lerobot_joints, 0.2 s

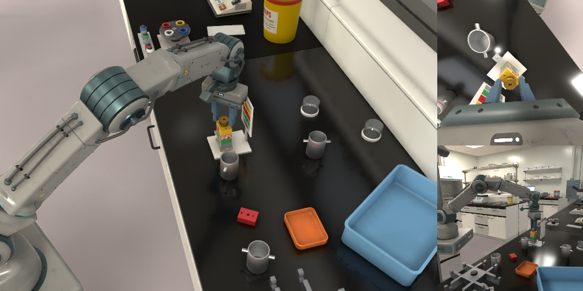R joints 18 50 34 66 -26 70 -8, 699 -1 111, 0 2 -100, -37 93 2, 37. Torso joints 499. Camera 95 -659 937, 46 52 -72, 74 -67 -1
{"j1.pos": 17.9, "j2.pos": 50.3, "j3.pos": 33.7, "j4.pos": 66.4, "j5.pos": -25.7, "j6.pos": 70.4, "j7.pos": -7.5, "grip.pos": 33, "t1.pos": 498.9}

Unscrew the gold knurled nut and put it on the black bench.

{"j1.pos": 15.0, "j2.pos": 49.3, "j3.pos": 28.1, "j4.pos": 65.9, "j5.pos": -21.1, "j6.pos": 69.8, "j7.pos": 22.4, "grip.pos": 33, "t1.pos": 498.9}
